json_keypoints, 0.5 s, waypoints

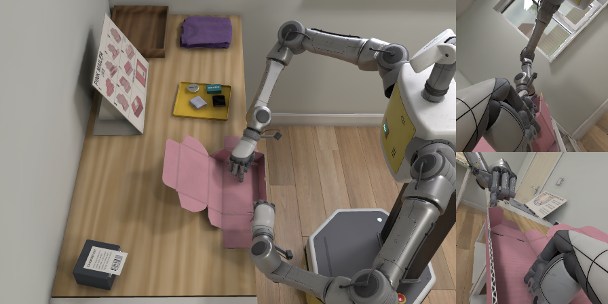R 600 -31 795, 10 34 -94, 56 76 33, 0, tips 22 47 87, 19 52 134, 7 47 80, -11 44 72. L 540 145 839, 8 -64 -76, 16 76 -62, 0, tips 22 -48 87, 19 -49 134, 7 -47 81, -11 -44 71. Base. Camera 727 1115 2292, -4 -65 -76, -100 3 3
{"right": {"points": [587.4, -71.5, 907.4, 594.0, -38.7, 791.7, 605.2, -23.5, 798.4], "thumb": [22.4, 47.4, 86.8], "index": [18.6, 51.5, 134.1], "middle": [6.9, 47.0, 80.1], "ring": [-10.8, 43.5, 71.5]}, "left": {"points": [529.9, 222.1, 930.2, 541.5, 152.8, 832.4, 538.3, 137.5, 844.9], "thumb": [22.5, -47.7, 86.9], "index": [18.9, -49.4, 133.7], "middle": [7.0, -46.6, 80.6], "ring": [-10.6, -43.6, 71.3]}, "base": [0.0, 0.0, 0.000]}

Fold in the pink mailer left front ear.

{"right": {"points": [587.8, -70.8, 893.1, 593.0, -39.0, 777.0, 604.2, -23.8, 783.4], "thumb": [22.9, 47.4, 86.9], "index": [17.6, 55.9, 135.4], "middle": [6.7, 46.6, 80.5], "ring": [-10.8, 43.9, 71.6]}, "left": {"points": [521.6, 165.4, 931.1, 533.7, 96.2, 833.4, 530.7, 80.9, 845.9], "thumb": [22.8, -47.7, 87.0], "index": [18.2, -53.0, 135.2], "ring": [-10.5, -43.8, 71.8]}, "base": [0.0, -0.1, -0.001]}
